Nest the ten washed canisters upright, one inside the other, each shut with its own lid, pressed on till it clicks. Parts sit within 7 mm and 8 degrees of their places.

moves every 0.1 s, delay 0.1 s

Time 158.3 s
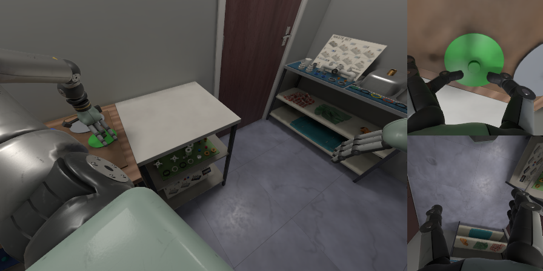C545 R606583300500600500424500565126t500425645i523574647m500574647r477574647e607498226 L379633381500600501422499563040t500530629i523397629m500472631r477398629e390525314 E540545

L500512497m500505500
L500508498t500496500m500505500
L501504498t500497500m500505500
Lm500505500
Lt500497500
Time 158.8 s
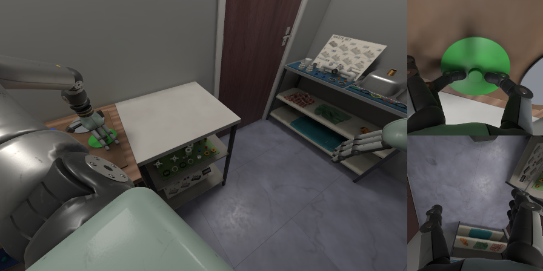C545 R606584301500600500424500565126t500425645i523574647m500574647r477574647e607498226 L379637381500600501422499563030t500526629i523397629m500478630r477398629e390527314 E540545

L500502499t500497500m500505501
Lt500496500m500500501
Lt500496500
Lt500499499i500501501m500504499
Lt500494497i500505504m500514494r500504504
Lt500489494i500506505m500522488r500506505
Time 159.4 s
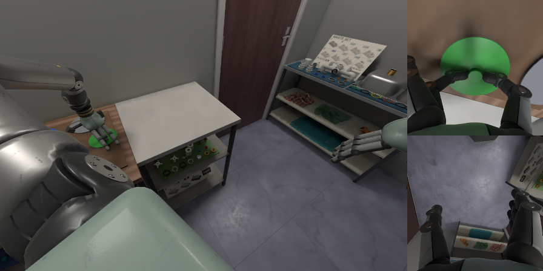C545 R606584301500600500424500565126t500425645i523574647m500574647r477574647e607498226 L379637381500600501422499563024t500522629i523397629m500480630r477398629e390527315 E540545

Lt500487493i500506505m500522487r500506505
Lt500486493i500506505m500522487r500506505
Li500506505r500506505
Li500507505r500507505
Li500507504
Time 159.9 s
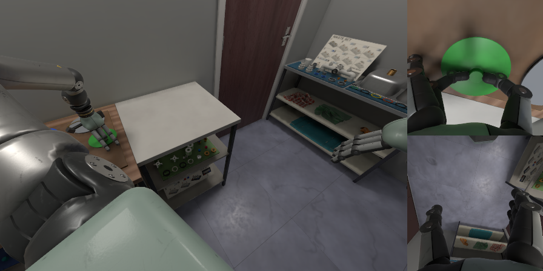C545 R606584301500600500424500565126t500425645i523574647m500574647r477574647e607498226 L379637381500600501422499563021t500521628i523406636m500483629r477405636e390527315 E540545

Li500507504
Li500507504r500505503
L499500499
L499495499i500507504r500506504
L499489499
L500478498i500507504r500504502
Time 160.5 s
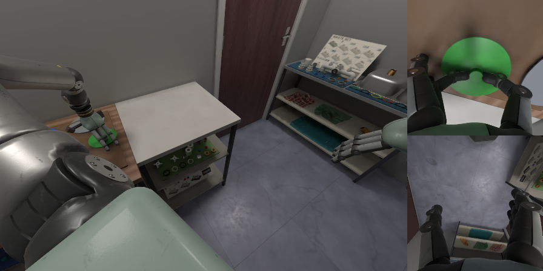C545 R606584301500600500424500565126t500425645i523574647m500574647r477574647e607498226 L379637381500600500422500563020t500521628i523413641m500483630r477412640e390527314 E540545

L501469498
L500459498i500504502
L500452499r500502501
L500449499r500503502
L500449499
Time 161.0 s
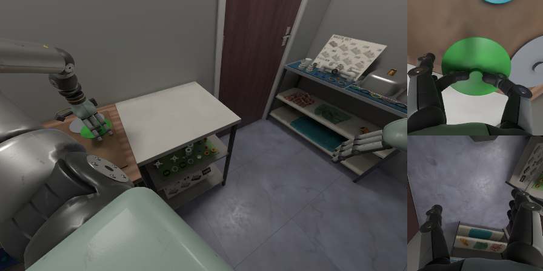C545 R606583300500600500424500565126t500425645i523574647m500574647r477574647e607498226 L379616381500600501422499563020t500521628i523421645m500483630r477417643e393515309 E540545

L500448498
L500450498500499500500i500501500r500500499
L500458498
L500466499
L499477499r500503501
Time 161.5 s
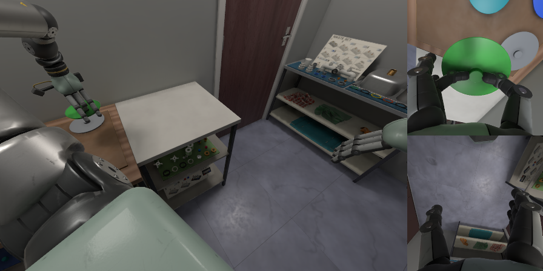C545 R606584301500600500424500565126t500425645i523574647m500574647r477574647e607498226 L379591381499600501422499562020t500521628i523422645m500483630r477419644e399503307 E540545

L499486499
L500493499
hold
hold
hold
L500499498 B496503501
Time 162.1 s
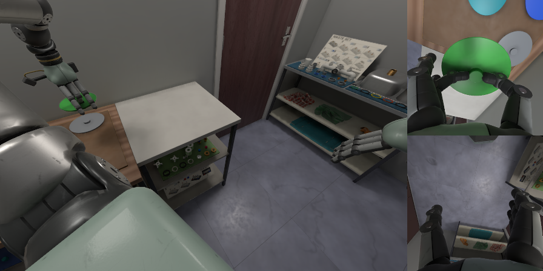C545 R606583300500600499424501565126t500425645i523574647m500574647r477574647e607498226 L379586381500600501422499563020t500521628i523422645m500483630r477422645e401502307 E540545

B490507504
B482513507
B475518510
B468523512
B462526514
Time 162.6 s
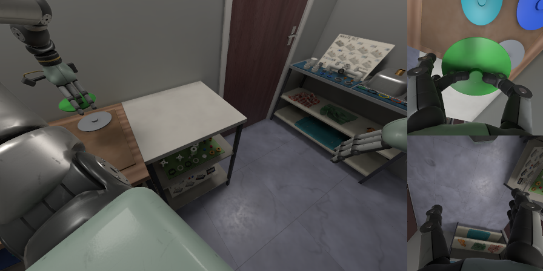C545 R605584300500600499424500565126t500425645i523574647m500574647r477574647e605498225 L378585380499600501422499562020t500521628i523422645m500483630r477422645e399502306 E540545

B456530516
B452532517
B449535519
B447536520
B445538521
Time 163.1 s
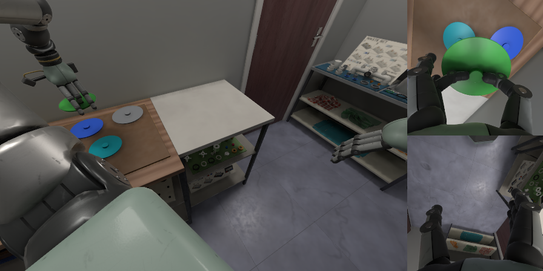C545 R606583300500600500424501565126t500425645i523574647m500574647r477574647e607498226 L379586381500600501422499562020t500521628i523422645m500483630r477422645e401502307 E540545

B444538521
B444539522
B445538521
Lt500487494m500523485 B447536520
B451533518
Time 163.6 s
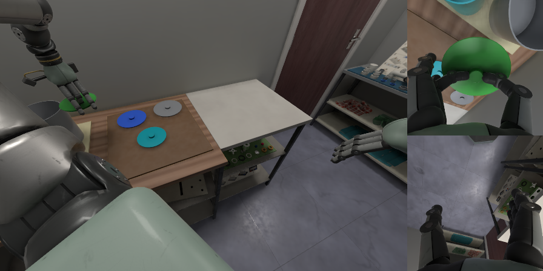C545 R606584300500600499424501565126t500425645i523574647m500574647r477574647e607498226 L379586381500600501422499562020t500521628i523422645m500483630r477422645e401502307 E540545

L502498498 B455531517
B460528515
B465524513
B472520511
B478516509
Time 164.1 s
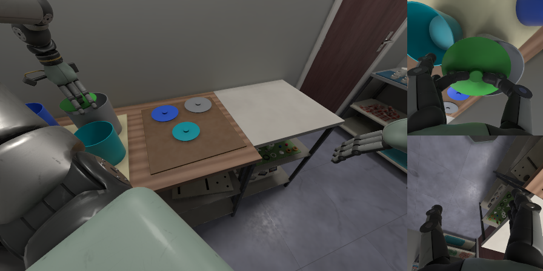C545 R607583301500600499424501565126t500425645i523574647m500574647r477574647e608498226 L379586381500600501422499562020t500521628i523422645m500484630r477422645e402502307 E540545

B485510506
B492505503
hold
hold
hold
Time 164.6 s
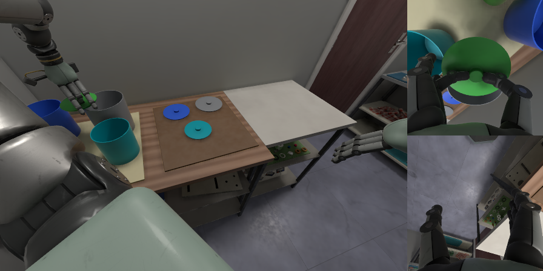C545 R607583301500600500424501565126t500425645i523574647m500574647r477574647e608498226 L380586381500600501422499562020t500521628i523422645m500484630r477422645e402501307 E540545

hold
hold
hold
hold
hold
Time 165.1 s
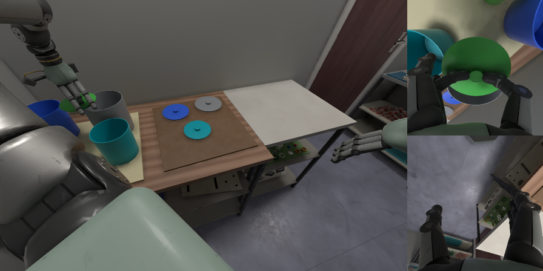C545 R606583300500600500424501565126t500425645i523574647m500574647r477574647e607498226 L379586381500600501422499562020t500521628i523422645m500484630r477422645e401502307 E540545

L498499495500499500500
L493499491500498500500
L488499485500496500500
L483500480500493500500
L477503474500491500500
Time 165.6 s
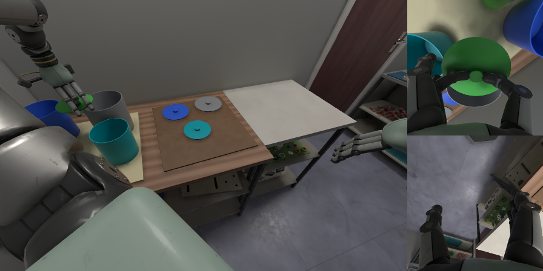C545 R606584300500600499424500565126t500425645i523574647m500574647r477574647e607498226 L376586377500600500420499560020t500521628i523422645m500484630r477422645e399502304 E540545

L473507470500490500500
L473512468500490500500
L473516469500490500500
L473519470500489500500
L475521471500490501500
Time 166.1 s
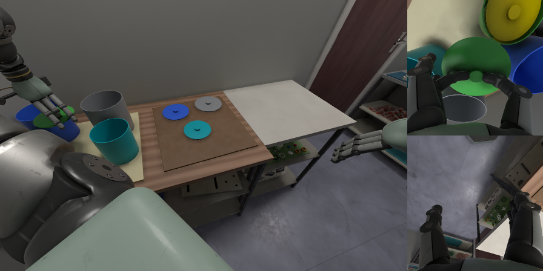C545 R606583301500600500424500565126t500425645i523574647m500574647r477574647e607498226 L360593361500600501409500542020t500521628i523422645m500484630r477422645e390506291 E540545

L479519475500492501500
L484514481500494500500
L489509487500496500500
L493505491500497500500
L497502495
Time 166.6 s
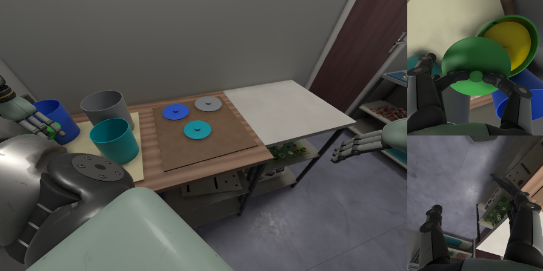C545 R606583301500600500424500565126t500425645i523574647m500574647r477574647e607498226 L351601351500600501405500531020t500521628i523422645m500484630r477422645e387509286 E540545

hold
hold
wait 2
L497499498
L492499497
L485499496
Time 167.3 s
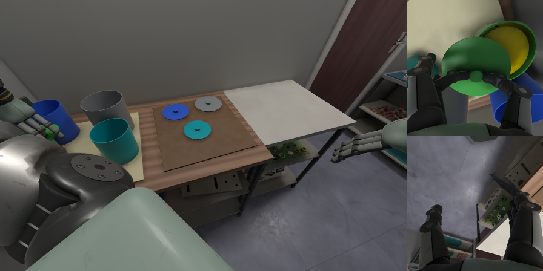C545 R606584301500600500424500565126t500425645i523574647m500574647r477574647e607498226 L350602350500600501404500529020t500521628i523422645m500484630r477422645e386510285 E540545

L480499495
L477500495
L477501495
L483504496500500501500
L489507497
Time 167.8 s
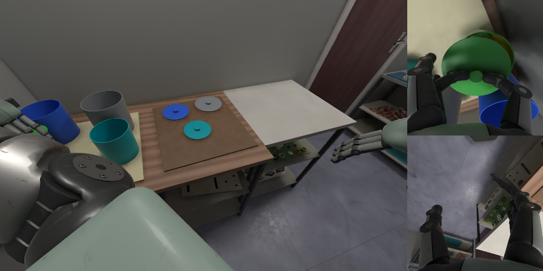C545 R606583301500600500424500565126t500425645i523574647m500574647r477574647e607498226 L339602348500600501404500530020t500521628i523422645m500484630r477422645e386512290 E540545

L495507498
L499507499
L501505499
L500502498
L500500498
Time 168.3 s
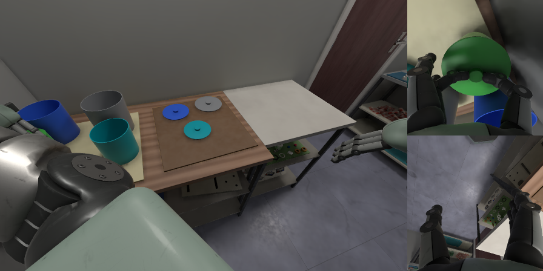C545 R606584301500600500424500565126t500425645i523574647m500574647r477574647e607498226 L336607348499600500404499530020t500521628i523422645m500483630r477422645e385514291 E540545

hold
hold
L500502499
L500505499
L500509499
R499499499 L500513499
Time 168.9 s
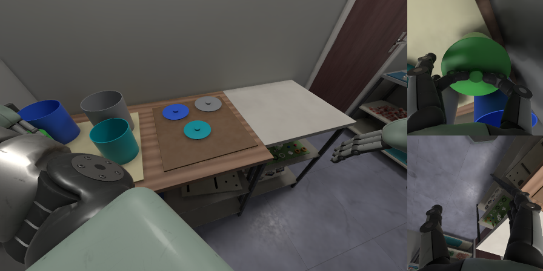C545 R606584301500600500424500565126t500425645i523574647m500574647r477574647e607498227 L336607348499600501404499529020t500521628i523422645m500483629r477422645e385515291 E540545

L500518499t500486493m500522487
L500521499
L500522499
L500524499t500486495m500522490
hold
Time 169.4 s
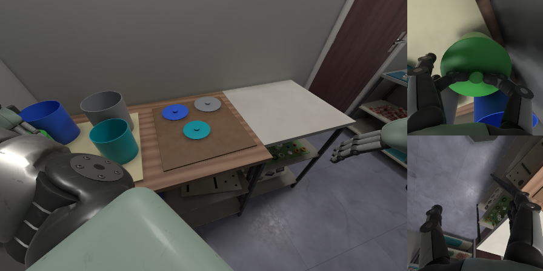C545 R605584301500600500424500565126t500425645i523574647m500574647r477574647e605498228 L334608349498600502404498529022t500522626i523422645m500483626r477422645e383516292 E540545

hold
hold
L500511499
L500500499
L499498499
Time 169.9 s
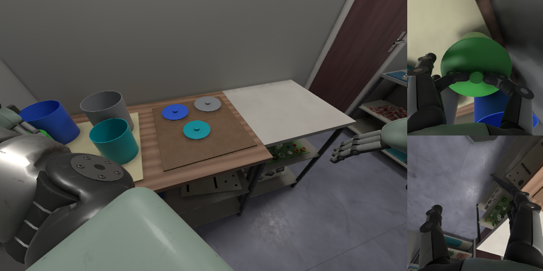C545 R606584301500600500424500565126t500425645i523574647m500574647r477574647e606498227 L335608349499600501404498529021t500522626i523422645m500483627r477422645e384516292 E540545

L499497499
L500496498
L500495498m500523486
L500493498
L500492498
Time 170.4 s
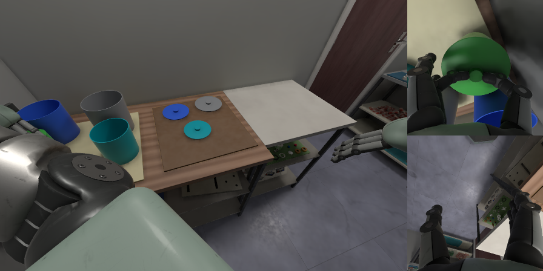C545 R606583301500600499424501565126t500425645i523574647m500574647r477574647e607498226 L336607348499600500404499530020t500521628i523422645m500483630r477422645e385514291 E540545

L501492498
L501493499
hold
hold
L500497498
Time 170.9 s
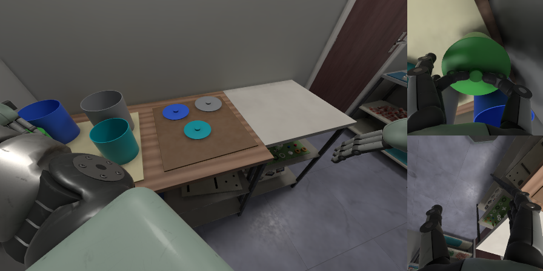C545 R606583301500600500424500565126t500425645i523574647m500574647r477574647e607498226 L336605348499600500404499530020t500521628i523422645m500483630r477422645e386513291 E540545

hold
hold
hold
hold
hold
